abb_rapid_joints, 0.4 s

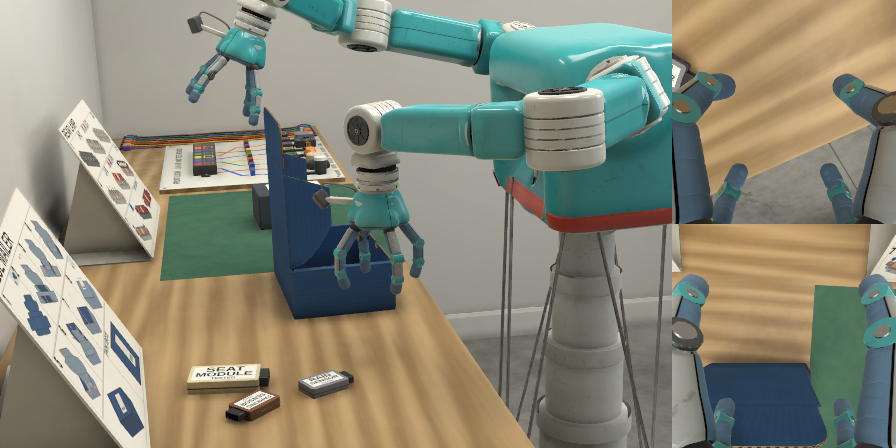R joints 104 20 -59 50 -108 91 2, 626 -28 1124, 42 3 -91, -59 -75 -30, 126, tips 0 -73 123, 73 0 123, 0 73 123, -72 0 123. L joints 66 75 -63 114 -90 86 -22, 421 321 916, 1 0 -100, 25 -97 0, 93, tips 0 53 123, 53 0 123, 0 -53 123, -53 0 123. Torso joints 415. Base. Camera 629 1724 1372, -10 -96 -26, -99 12 -4
T_ROB_R: MoveAbsJ [103.9,19.6,-59.0,50.2,-108.1,91.4,1.6], vmax, fine, tool0;
T_ROB_R: g_MoveTo 126.1;
T_ROB_R: Set_thumb [0.0,-72.6,123.1];
T_ROB_R: Set_index [72.7,0.0,123.4];
T_ROB_R: Set_middle [0.0,72.7,123.4];
T_ROB_R: Set_ring [-72.2,0.0,123.3];
T_ROB_L: MoveAbsJ [66.5,74.7,-63.4,114.2,-90.3,85.5,-21.8], vmax, fine, tool0;
T_ROB_L: g_MoveTo 92.9;
T_ROB_L: Set_thumb [0.0,53.1,123.1];
T_ROB_L: Set_index [53.0,0.0,123.4];
T_ROB_L: Set_middle [0.0,-53.2,122.7];
T_ROB_L: Set_ring [-53.3,0.0,123.1];
Set_torso [415.3];
Set_base [0.0,0.0,0.0];

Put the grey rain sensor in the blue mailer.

T_ROB_R: MoveAbsJ [103.9,19.6,-59.0,50.1,-108.1,91.3,1.5], vmax, fine, tool0;
T_ROB_R: Set_thumb [0.0,-72.2,123.2];
T_ROB_R: Set_index [72.9,0.0,123.5];
T_ROB_R: Set_middle [0.0,72.6,123.5];
T_ROB_R: Set_ring [-72.6,0.0,123.2];
T_ROB_L: MoveAbsJ [63.6,72.1,-64.0,89.5,-91.2,82.9,-2.6], vmax, fine, tool0;
T_ROB_L: g_MoveTo 93.1;
T_ROB_L: Set_thumb [0.0,53.3,123.1];
T_ROB_L: Set_index [53.1,0.0,123.0];
T_ROB_L: Set_middle [0.0,-53.3,122.6];
T_ROB_L: Set_ring [-53.5,0.0,122.9];
Set_base [-0.1,0.0,0.0];
